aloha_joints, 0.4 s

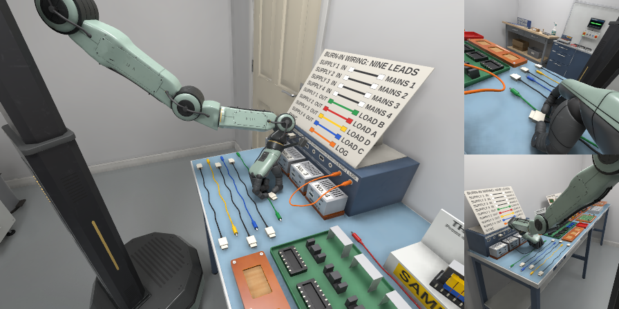R joints 52 41 40 -34 -105 155, 321 -539 -1, -12 -33 -94, -93 36 0, 7, tips 22 37 128, 24 74 130, 8 53 88, -13 48 78. Torso joints 711. Base. Camera -209 -826 547, 64 55 -53, 63 -77 -4
[0.899, 0.720, 0.700, -0.599, -1.834, 2.698, 0.06, 0.022, 0.037, 0.128, 0.024, 0.074, 0.130, 0.008, 0.053, 0.088, -0.013, 0.048, 0.078, 0.711, 0.000, 0.000, 0.000]

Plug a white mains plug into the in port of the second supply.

[0.887, 0.668, 0.866, -0.630, -1.906, 2.600, 0.00, 0.025, 0.060, 0.117, 0.028, 0.053, 0.118, 0.008, 0.053, 0.081, -0.013, 0.048, 0.074, 0.711, 0.000, 0.000, 0.000]
